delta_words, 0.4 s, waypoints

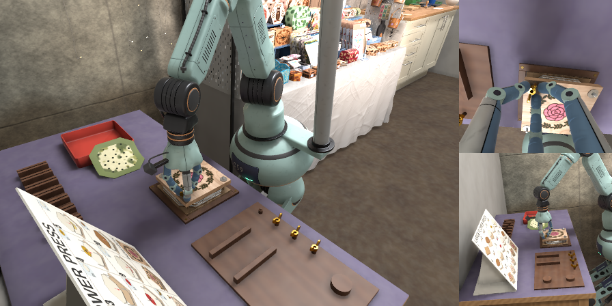R -105 492 580, -1 100 0, -31 0 95, 15, tips 0 -19 148, 12 6 147, -12 8 147. Base. Camera 560, 1 54 84, 100 -1 0

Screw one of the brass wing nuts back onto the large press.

R left 20 away 15 tipaway 0 open 24t500485497i511508500m489506500 B499500500
